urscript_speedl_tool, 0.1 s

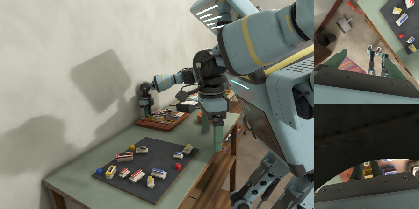R -106 496 1333, 0 100 0, 55 0 83, 24. L 132 271 517, 0 100 0, -2 0 100, 110. Base. Camera 539, -3 30 95, 100 9 0

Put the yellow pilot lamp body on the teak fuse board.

speedl(in_tool([0.000, -0.001, 0.051, 0.00, 0.00, 0.00]), a=5) # right
rq_move(254) # right
speedl(in_tool([0.000, 0.000, 0.000, 0.00, 0.00, 0.00]), a=5) # left
rq_move(0) # left
set_base([0.000, 0.000, 0.00])
